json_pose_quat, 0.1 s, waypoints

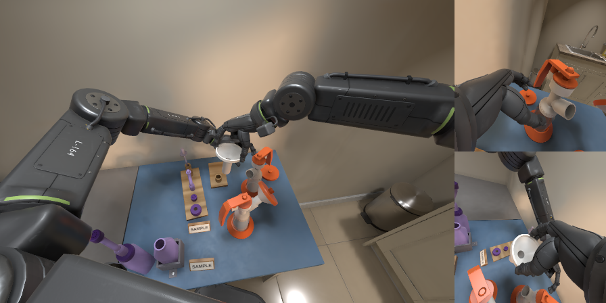R 421 82 314, -24 11 -96, 40 92 0, 64, tips 13 4 105, 20 80 106, 5 81 105, -9 36 47, -18 35 43. L 544 51 147, -46 -64 -62, -82 58 1, 65, tips 12 -1 104, 20 -79 105, 6 -78 105, -9 -34 55, -18 -33 50. Base. Camera 131 19 658, 63 16 -76, 24 -97 0
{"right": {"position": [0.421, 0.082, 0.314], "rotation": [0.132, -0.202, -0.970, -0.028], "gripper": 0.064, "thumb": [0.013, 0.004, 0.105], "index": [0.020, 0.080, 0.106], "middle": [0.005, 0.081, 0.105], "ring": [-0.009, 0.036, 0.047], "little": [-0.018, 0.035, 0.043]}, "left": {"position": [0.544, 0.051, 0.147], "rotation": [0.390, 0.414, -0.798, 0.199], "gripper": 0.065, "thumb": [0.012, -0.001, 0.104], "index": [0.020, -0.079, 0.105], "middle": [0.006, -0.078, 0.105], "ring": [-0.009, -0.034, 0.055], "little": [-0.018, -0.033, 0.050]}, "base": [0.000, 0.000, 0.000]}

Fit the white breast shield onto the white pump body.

{"right": {"position": [0.414, 0.090, 0.299], "rotation": [0.052, -0.133, -0.988, 0.058], "gripper": 0.050, "thumb": [0.016, 0.053, 0.090], "index": [0.018, 0.055, 0.105], "middle": [0.005, 0.054, 0.100], "ring": [-0.008, 0.034, 0.048]}, "left": {"rotation": [0.388, 0.415, -0.798, 0.200], "thumb": [0.012, 0.000, 0.104], "middle": [0.005, -0.079, 0.105]}}
